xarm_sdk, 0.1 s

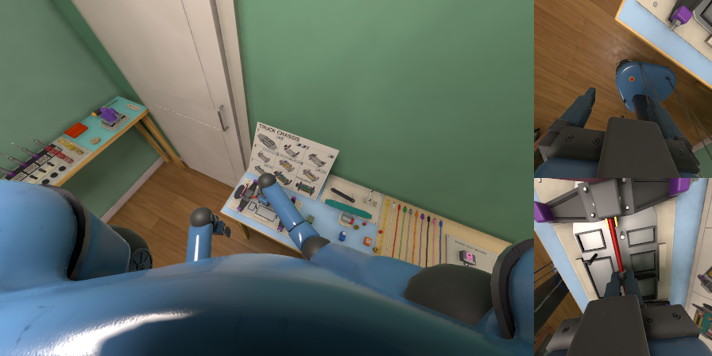R 440 45 867, 0 0 -100, 94 -34 0, 13. L 255 250 904, 0 0 -100, 0 -100 0, 94. Base. Camera 96 7 1727, 49 5 -87, 11 -99 0
right.set_servo_cartesian([439.9, 44.9, 866.9, 179.8, -0.1, 70.4])
right.set_gripper_position(120)
left.set_servo_cartesian([255.3, 250.0, 903.6, -180.0, -0.1, 0.0])
left.set_gripper_position(850)
base.move(0.0, 0.0, 0.0)

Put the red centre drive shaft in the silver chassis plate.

right.set_servo_cartesian([440.0, 44.9, 862.8, 179.8, -0.1, 70.4])
right.set_gripper_position(0)
left.set_servo_cartesian([255.3, 249.8, 903.7, -180.0, -0.1, 0.0])
base.move(-0.1, -0.2, 0.0)
